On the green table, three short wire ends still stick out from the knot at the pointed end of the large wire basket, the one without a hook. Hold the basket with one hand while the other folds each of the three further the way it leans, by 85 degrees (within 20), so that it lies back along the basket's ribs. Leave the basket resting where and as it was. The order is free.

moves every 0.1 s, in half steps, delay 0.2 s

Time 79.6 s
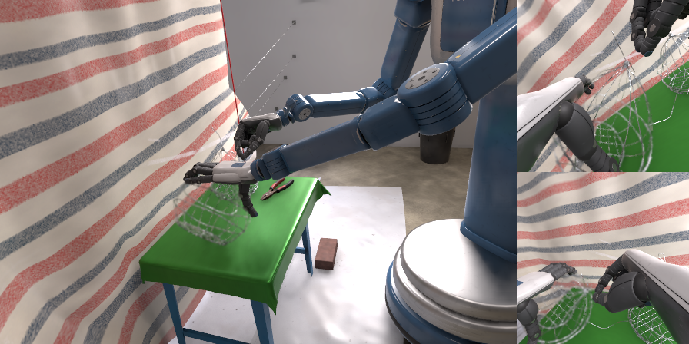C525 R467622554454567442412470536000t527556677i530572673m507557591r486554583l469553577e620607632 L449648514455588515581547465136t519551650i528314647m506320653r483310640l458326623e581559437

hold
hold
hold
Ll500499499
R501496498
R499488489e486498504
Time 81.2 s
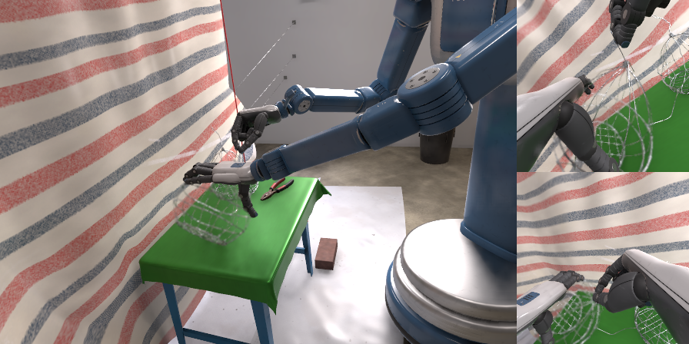C525 R465615546454567442411470535000t527556677i530572673m507557591r486554583l469553577e614608628 L449648513455588515581547465136t519551650i527314647m506320653r483310640l458326623e581559437

R492502475e484508479
R491504477500498500500e485508477
R491506477e485508477
R491508479e487506478
R491510479e488506480
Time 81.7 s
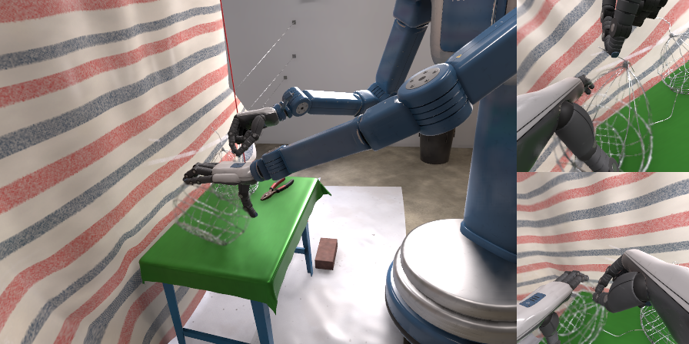C525 R463615541454567441411470535000t527556677i530571673m507557591r486554583l469553577e611610623 L449648513455588515581547465136t519551650i527314647m506320653r483310640l458326623e581559437

R492512482e488506480
R492514482e490508481
R490516484i499486493e490506481
R492518485i499489494e492506482
R492520488i499492496e493504484
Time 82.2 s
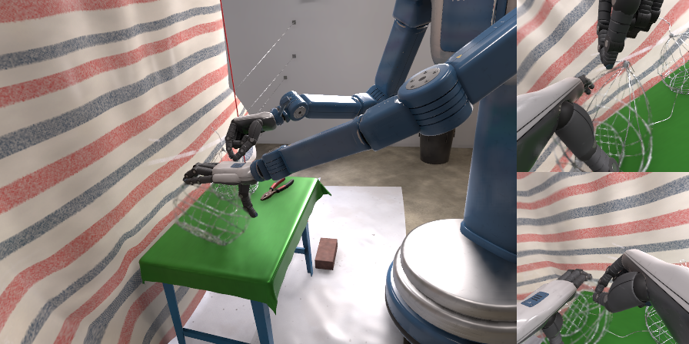C525 R460618537454567441411470535000t527556677i530572673m507557591r486554583l469553577e610611620 L449648513455588515581547465136t519551650i527314647m506320653r483310640l458326623e581559436

R495522490e495506485
R497514495i499493497e496504489 Ll500501501
Re498502496
R505496504
R509490511 Ll500499499
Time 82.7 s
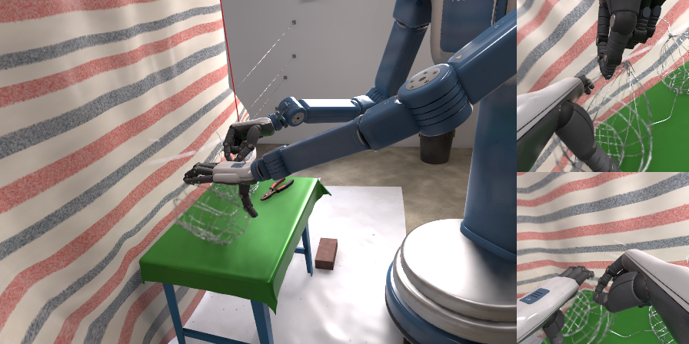C525 R459621535454567441411470535000t527556677i530572673m507557591r486554583l469553577e609612617 L449648514455588515581547465136t519551650i527314647m506320653r483310640l458327624e581559437

R514480520
R518472526
R521472528
R521478531 Ll500501501
R520488535
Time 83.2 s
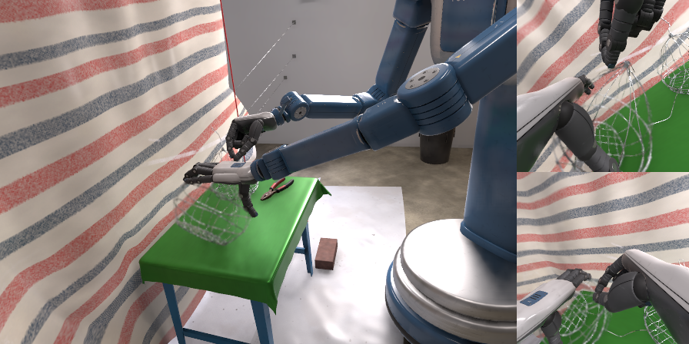C525 R462617540454567441411470535000t527556677i530572673m507557591r486554583l469553577e612610622 L449648514455588515581547465136t519551650i527314647m506320653r483310640l458326623e581559437

R519498537e517484538
R517506538e519484537
R516510540e520484535 Ll500499499
R519510540e521484534
R517508538e520484532
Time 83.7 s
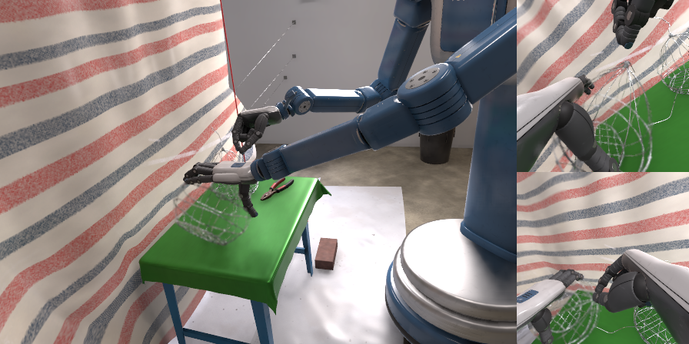C525 R467617550454567441411470535000t527556677i530572673m507557591r486554583l469553577e617607631 L449648514455588515581547465136t519551650i527314647m506320653r483310640l458327624e581559437

R517508538e520484532
R516510537e519484530
R514508533e516488524 Ll500501501
R510506525e510490516
Re503496508
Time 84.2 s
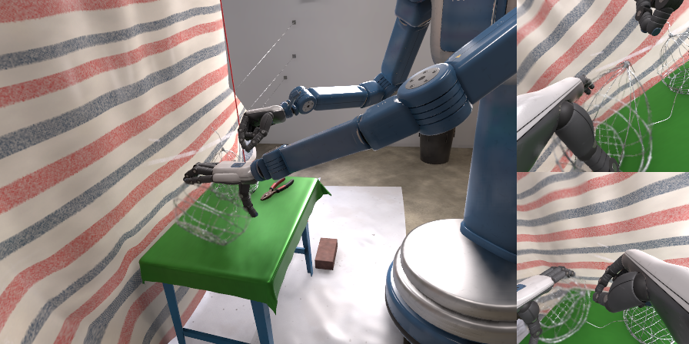C525 R471619560454567441411470535000t527556677i530572673m507557591r486554583l469553577e623603639 L449648514455588515581547465136t519551650i527314647m506320653r483310640l458326623e581559437

hold
Ll500499499
hold
R503496500 Lt501496503i502506505r500503502
R505492504 L504514498t500499501i501502502r500501501l500501501
R508484509 L504510498t500501500i500500499r500500501
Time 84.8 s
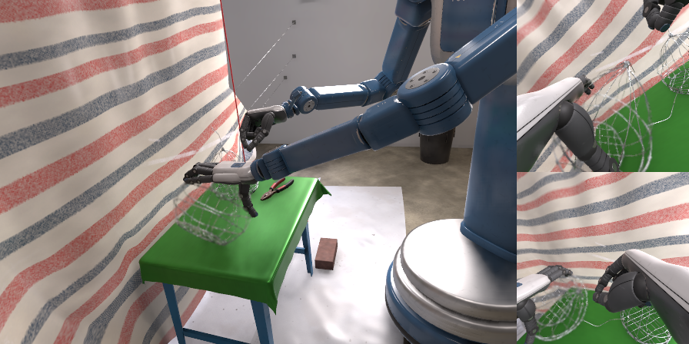C525 R471620561454567441411470535000t527556677i530572673m507557591r486554583l469553577e624602640 L449648514455588515581547465136t519551650i527314647m506320653r483310640l458326623e581559437

R513476516 L504506498t500501499i500500499m500499499r500501500l500500499e502506510
R516468519 L506502500t501501499m500498498r500501501l499499498e502506507
R518466518 L506498500i500500501l499498498e502506507
R520466520 L504496498e500504506
R519464521 L504494498i501501501r500502502e500504506
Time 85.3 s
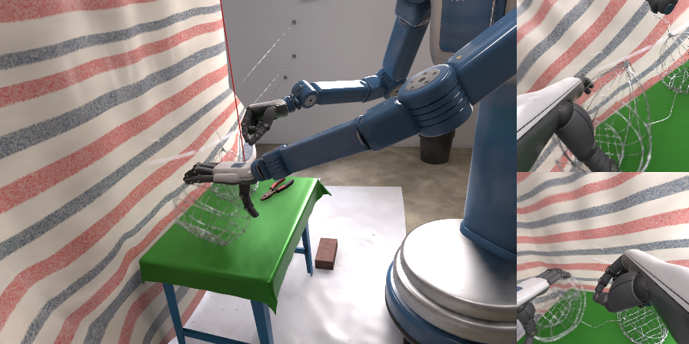C525 R474614566454567441411470535000t527556677i530572673m507557591r486554583l469553577e627599645 L449648514456588515581547465136t519553649i527312644m506318651r483309639l457325622e582559436

R519466521 L504494498r500502501e500504506
R517466520 L504492498i501502501r500502501e500502506
R518466518500500500500 L503490497r500502501e500502503
R517466520 L504488498e500502503
R518468518 L504488498i500499500e502502501
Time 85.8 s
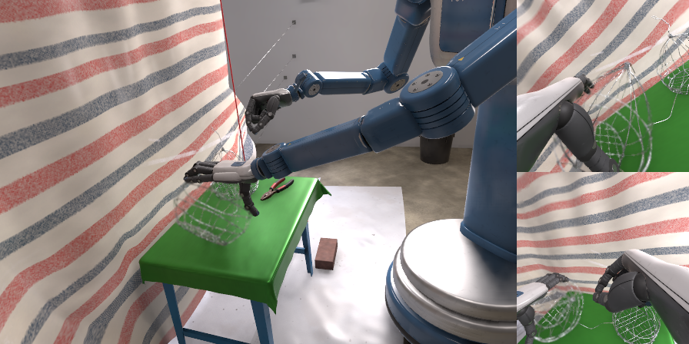C525 R479605571454567441411470535000t527556677i530572673m507557591r486554583l469553577e630593652 L449647514456589515581546465136t520553649i528313646m506317651r483311640l457325621e582560434

R513472516 L506482500r500499500
R511480512 L506480500i501500500m500498498r500501500l500498497e500496494
R506488505 L507470498t501500500i501502501r499501501l499496495e498494490
L508462497e500494484
L508450494r499501501l499496495e501488477
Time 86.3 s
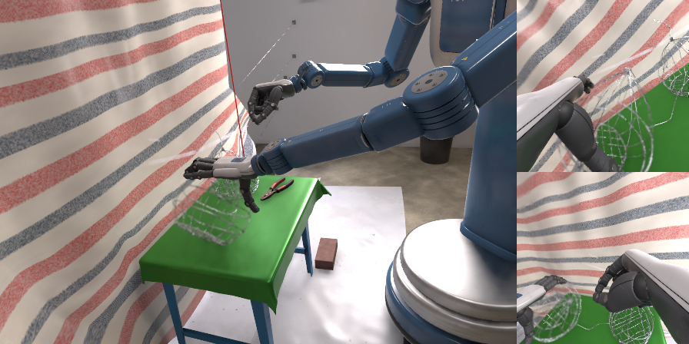C525 R482600575454567441411470535000t527556677i530572673m507557591r486554583l469553577e632589657 L450643514456589515581546465136t520553649i529313646m506316649r483312641l457324621e583559431

L511444496t501500500i501501501r500502501l499498497
L513434498
L514428496r500501501
L514426496
L514428496
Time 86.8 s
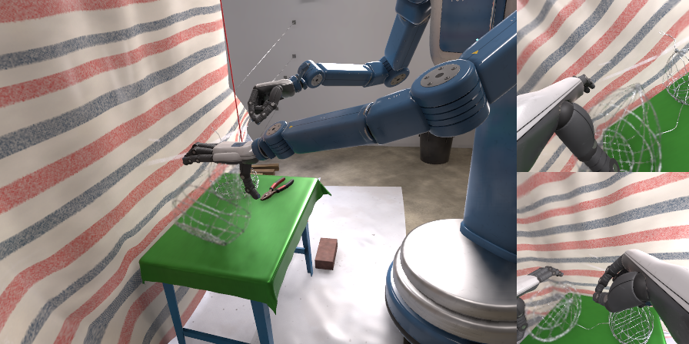C525 R481600575454567441411470535000t527556677i530572673m507557591r486554583l469553577e632589657 L452628513455588515581547465136t521553649i530315647m506315649r482314643l456320615e583553422

L513436498e484442479
L510448498e487450484
L507470498
L506490500
Lm500499500
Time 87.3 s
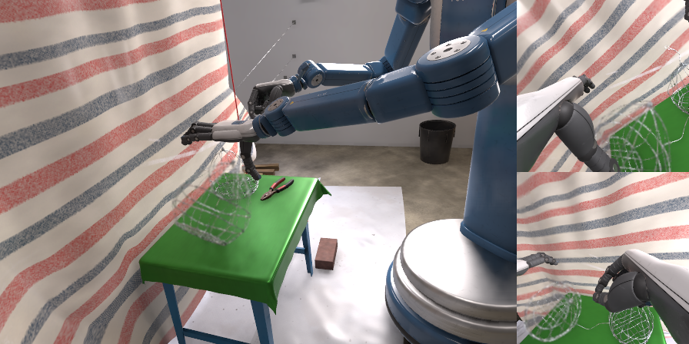C525 R482600575454567441411470535000t527556677i530572673m507557591r486554583l469553577e632589657 L455614512456588515581547465136t521553649i530315647m506315649r482314643l455320615e581542415

hold
Ri499493497
Rt500501499i500505502m500499506r500499501
Rt498476504i501527508m500499531r500493515l502496507
Rt496447503i501559508m499536574r498513564l502496538
Rt495435499i499558504m498582578r493566587l497529571
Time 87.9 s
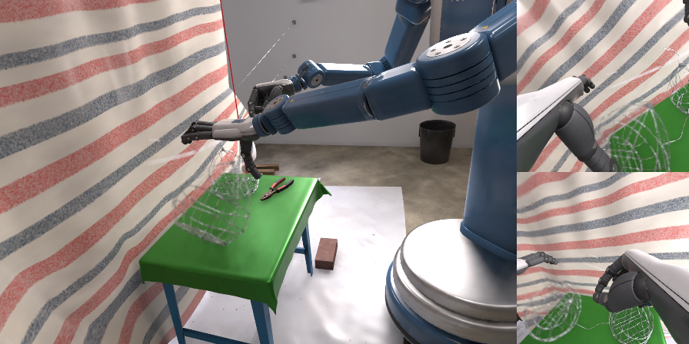C525 R482600575454567441411470535000t527556677i530574674m507556595r486553584l469553577e632589657 L455614512456589515581546465136t521553649i530315647m506314649r482314643l455320615e581542415

Rt496451495i499547495r496597567l488585564
Rt498475494i499523494m499550513r498573526l487596528
Rm500525499r501532501l492561497
Rt500497499r501516498l501521492
Rr500512498l502507496
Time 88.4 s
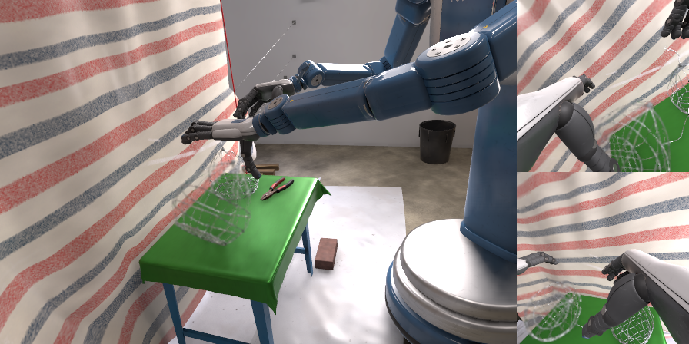C525 R481600575454567441411470535134t521486675i530645678m506637679r482637675l459635652e632589657 L455614512456589515581546465136t521553649i530315647m506314649r482314643l455320615e581542415

Rm500502500l501504498
hold
hold
hold
hold
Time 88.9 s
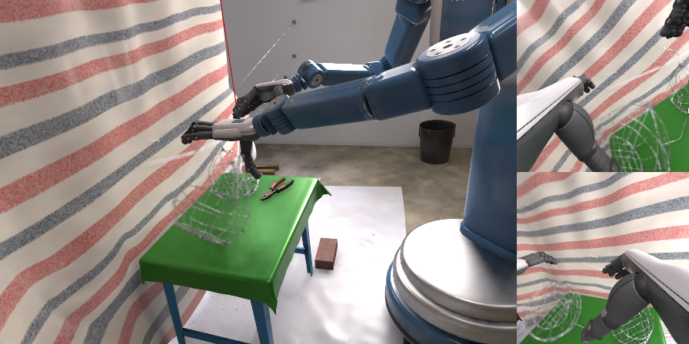C525 R482600575454567441411470535136t521484675i530644678m506649678r482650673l460647646e632589657 L455614512456589515581546465136t521553649i530315647m506314649r482314643l455320615e581542415

hold
hold
hold
hold
hold
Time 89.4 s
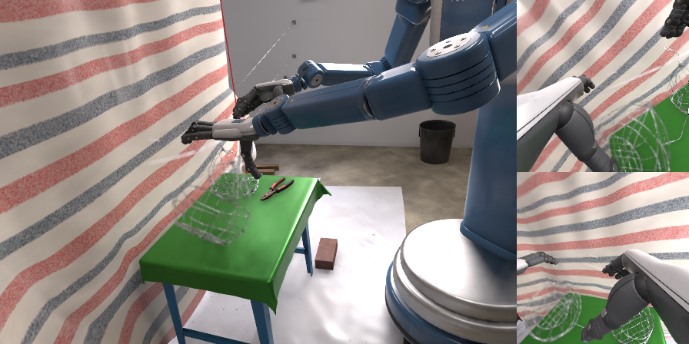C525 R482600575454567441411470535136t521484675i530644678m506649678r482650673l460647646e632589657 L455614512456589515581546465136t521553649i530315647m506314649r482314643l455320615e581542415

hold
hold
hold
hold
hold
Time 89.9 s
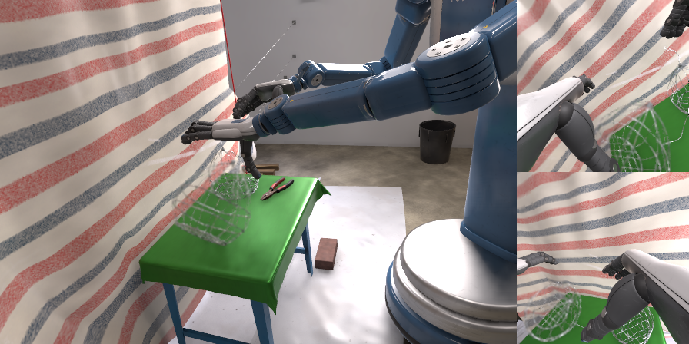C525 R482600575454567441411470535136t521484675i530644678m506649678r482650673l460647646e632589657 L455614512456589515581546465136t521553649i530315647m506314649r482314643l455320615e581542415

done
